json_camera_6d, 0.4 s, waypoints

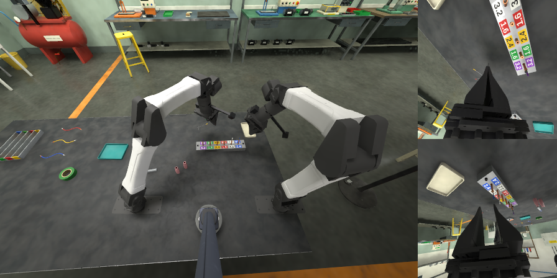R 208 -36 670, -47 38 80, -38 73 -57, 26. L 30 -78 716, 10 44 89, -59 75 -30, 1. Head 0 52. Camera 638, 0 -62 -79
{"right": {"position": [0.208, -0.036, 0.670], "rotation": [0.794, 0.575, 0.198, -0.383, 0.726, -0.572], "gripper": 0.026}, "left": {"position": [0.030, -0.078, 0.716], "rotation": [0.800, 0.497, -0.335, -0.591, 0.749, -0.300], "gripper": 0.001}, "head": [-0.001, 0.908]}

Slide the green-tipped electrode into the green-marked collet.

{"right": {"position": [0.208, -0.036, 0.670], "rotation": [0.794, 0.575, 0.196, -0.383, 0.725, -0.573], "gripper": 0.026}, "left": {"position": [0.002, -0.050, 0.660], "rotation": [0.497, 0.816, -0.297, -0.854, 0.521, 0.002], "gripper": 0.000}, "head": [-0.001, 0.906]}
